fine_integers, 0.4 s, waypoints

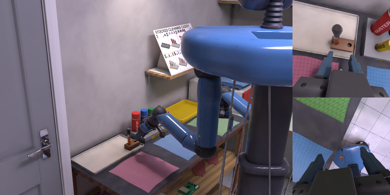R 527 69 92, 0 0 -100, 0 -100 0, 94. L 362 534 97, 34 50 -79, 83 -56 0, 42. Base. Camera -1204 334 938, 93 10 -36, 11 -99 0
52678,6879,9211,-31413,1,4,9400,36221,53449,9683,-24029,-12767,-8151,4191,0,0,0

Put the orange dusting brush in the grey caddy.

52718,6919,9213,-31417,1,3,9400,36915,58156,7346,-23926,-12743,-8294,4191,-5,-5,-3
